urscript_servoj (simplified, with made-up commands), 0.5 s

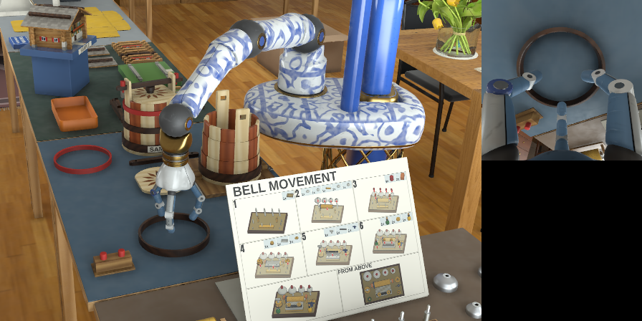R joints -56 74 4 43 -5 63 -82, 410 535 55, 1 -1 -100, -77 64 -1, 70, tips 0 -43 146, 37 22 146, -37 22 146. Torso joints 579. Base. Camera 341 1925 899, -5 -89 -44, -100 4 4
servoj([-0.9698, 1.2877, 0.0692, 0.7479, -0.0847, 1.1079, -1.4234])
rq_move(129)
set_thumb([0.000, -0.043, 0.146])
set_index([0.037, 0.022, 0.146])
set_middle([-0.037, 0.022, 0.146])
set_torso([0.579])
set_base([0.000, 0.000, 0.0000])

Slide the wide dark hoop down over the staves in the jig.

rq_move(0)
set_thumb([0.000, -0.107, 0.129])
set_index([0.095, 0.055, 0.129])
set_middle([-0.095, 0.055, 0.129])
set_base([0.000, 0.000, -0.0004])
